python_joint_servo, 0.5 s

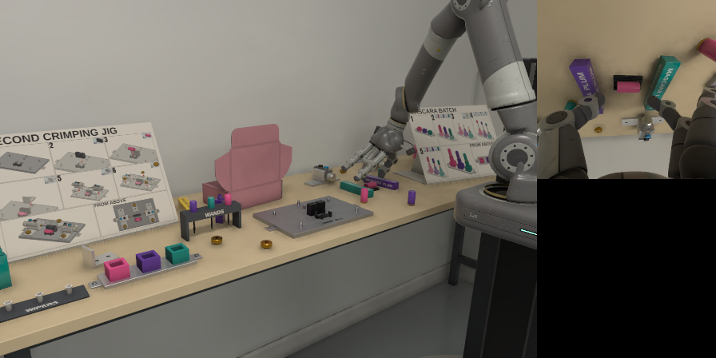R joints 69 16 -38 127 35 34 -150, -9 -491 912, 9 -34 -94, 100 2 9, 73, tips 0 -49 176, 30 122 159, 0 47 178, -30 124 157. Torso joints 690. Base. Camera 1120 454 1283, -56 -78 -27, -81 58 0
arm.servo_j([1.205, 0.275, -0.659, 2.216, 0.617, 0.587, -2.619])
arm.gripper.move(0.073)
arm.move_thumb(0.000, -0.049, 0.176)
arm.move_index(0.030, 0.122, 0.159)
arm.move_middle(0.000, 0.047, 0.178)
arm.move_ring(-0.030, 0.124, 0.157)
torso.move(0.690)
base.move(0.000, 0.000, 0.000)

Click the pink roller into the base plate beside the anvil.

arm.servo_j([1.228, 0.321, -0.608, 2.232, 0.727, 0.522, -2.642])
arm.gripper.move(0.062)
arm.move_thumb(0.000, -0.044, 0.176)
arm.move_index(0.030, 0.125, 0.156)
arm.move_middle(0.000, 0.041, 0.178)
arm.move_ring(-0.030, 0.125, 0.157)
